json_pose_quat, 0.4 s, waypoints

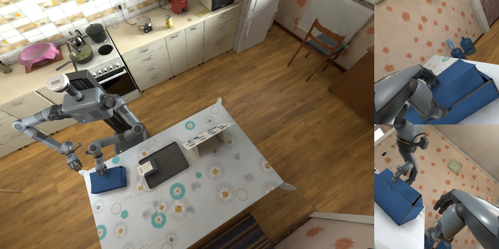R 457 -205 110, 70 24 -68, 64 22 74, 47, tips 17 15 124, 26 78 124, 6 78 125, -13 40 67. L 536 9 124, 24 1 -97, -97 -2 -24, 58, tips 16 -10 124, 27 -85 125, 6 -84 125, -13 -41 64. Base. Camera 936 695 1403, -45 4 -89, 22 97 -7
{"right": {"position": [0.457, -0.205, 0.110], "rotation": [0.232, 0.532, 0.745, 0.328], "gripper": 0.047, "thumb": [0.017, 0.015, 0.124], "index": [0.026, 0.078, 0.124], "middle": [0.006, 0.078, 0.125], "ring": [-0.013, 0.040, 0.067]}, "left": {"position": [0.536, 0.009, 0.124], "rotation": [0.090, -0.710, 0.693, -0.084], "gripper": 0.058, "thumb": [0.016, -0.010, 0.124], "index": [0.027, -0.085, 0.125], "middle": [0.006, -0.084, 0.125], "ring": [-0.013, -0.041, 0.064]}, "base": [0.000, 0.000, 0.000]}

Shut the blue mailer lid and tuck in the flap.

{"right": {"thumb": [0.017, 0.016, 0.124]}, "left": {"position": [0.529, 0.008, 0.122], "rotation": [0.059, -0.713, 0.696, -0.053], "gripper": 0.069, "thumb": [0.016, -0.004, 0.124], "index": [0.027, -0.090, 0.125], "middle": [0.006, -0.090, 0.125], "ring": [-0.013, -0.040, 0.066]}}
